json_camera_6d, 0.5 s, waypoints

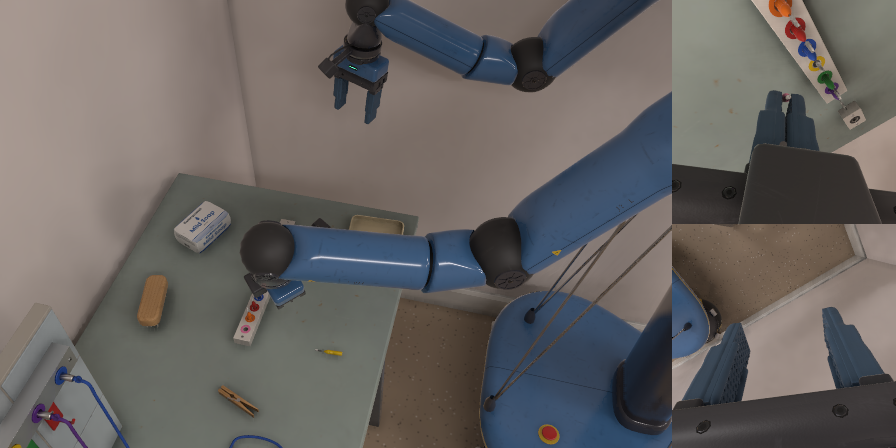R 38 -227 1312, -7 67 74, -82 -46 34, 60. L -91 102 1102, 0 30 95, -51 -82 26, 6. Camera 955, -2 -66 -75
{"right": {"position": [0.038, -0.227, 1.312], "rotation": [-0.564, 0.582, -0.585, -0.823, -0.457, 0.339], "gripper": 0.060}, "left": {"position": [-0.091, 0.102, 1.102], "rotation": [-0.861, 0.483, -0.156, -0.508, -0.822, 0.257], "gripper": 0.006}}

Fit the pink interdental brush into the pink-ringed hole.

{"right": {"position": [0.038, -0.227, 1.312], "rotation": [-0.564, 0.582, -0.585, -0.823, -0.457, 0.338], "gripper": 0.060}, "left": {"position": [-0.109, 0.123, 1.080], "rotation": [-0.961, 0.136, -0.242, -0.223, -0.896, 0.383], "gripper": 0.006}}
